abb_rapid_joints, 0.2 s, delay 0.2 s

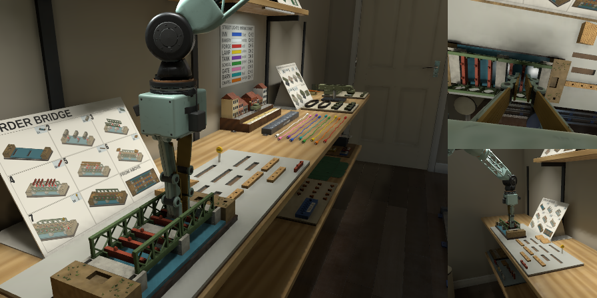R joints -27 54 73 -1 52 28, 884 428 94, 0 -1 -100, -1 -100 1, 17. Torso joints 163. Camera 490 1019 430, 42 -86 -29, -90 -44 0
MoveAbsJ [-26.8,54.3,73.2,-0.5,52.4,27.6], vmax, fine, tool0;
g_MoveTo 16.8;
Set_torso [163.2];

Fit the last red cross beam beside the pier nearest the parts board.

MoveAbsJ [-25.4,51.3,75.3,-0.6,53.7,21.9], vmax, fine, tool0;
